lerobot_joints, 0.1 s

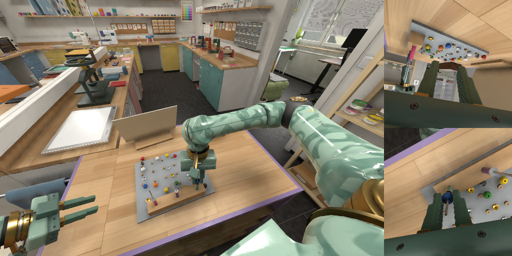R joints 85 45 -92 125 120 -102 132, 335 -152 111, -17 6 -98, 35 94 0, 17. L joints 89 72 -114 119 -54 27 101, 403 185 111, 21 -79 -57, 97 26 -1, 30. Torso joints 358. Base. Head -25 41. Camera 136 -36 553, 69 -32 -65, -43 -90 0
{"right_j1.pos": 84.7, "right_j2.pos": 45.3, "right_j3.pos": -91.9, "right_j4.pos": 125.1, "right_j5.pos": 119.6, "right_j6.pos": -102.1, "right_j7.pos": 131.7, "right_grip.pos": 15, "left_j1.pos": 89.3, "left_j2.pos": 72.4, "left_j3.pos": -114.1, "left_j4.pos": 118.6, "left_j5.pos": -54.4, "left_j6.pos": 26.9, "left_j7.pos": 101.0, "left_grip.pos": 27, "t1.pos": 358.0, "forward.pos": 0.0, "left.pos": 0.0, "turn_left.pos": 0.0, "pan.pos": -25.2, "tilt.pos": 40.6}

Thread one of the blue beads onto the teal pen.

{"right_j1.pos": 83.3, "right_j2.pos": 45.2, "right_j3.pos": -92.2, "right_j4.pos": 124.8, "right_j5.pos": 117.4, "right_j6.pos": -101.3, "right_j7.pos": 131.1, "right_grip.pos": 0, "left_j1.pos": 89.3, "left_j2.pos": 72.4, "left_j3.pos": -114.1, "left_j4.pos": 118.6, "left_j5.pos": -54.4, "left_j6.pos": 26.9, "left_j7.pos": 101.0, "left_grip.pos": 27, "t1.pos": 358.1, "forward.pos": 0.0, "left.pos": -0.1, "turn_left.pos": 0.0, "pan.pos": -25.2, "tilt.pos": 40.6}
